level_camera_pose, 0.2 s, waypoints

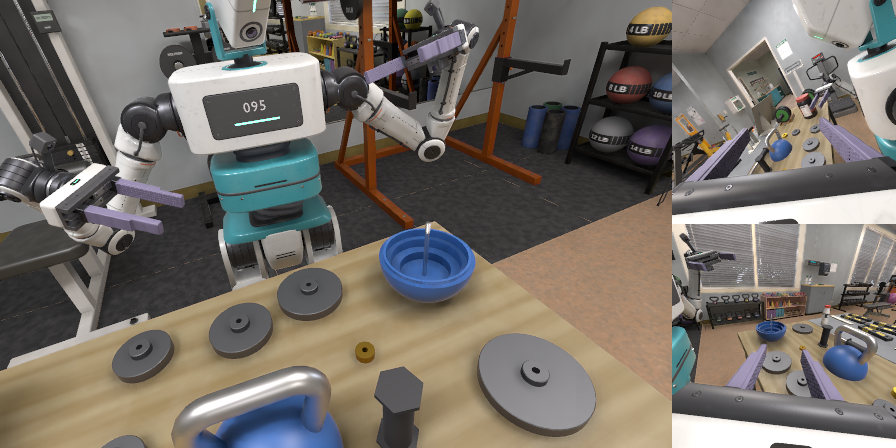R -319 288 504, 96 26 -12, -15 9 -98, 63. L 106 128 732, -70 7 -71, -65 35 67, 128. Base. Camera 506, -5 55 83, 100 9 0
R420572376596526488485509402063 L526532433430507429435535567128 B500500500

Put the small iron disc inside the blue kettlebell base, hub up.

R416580369590536476471510405063
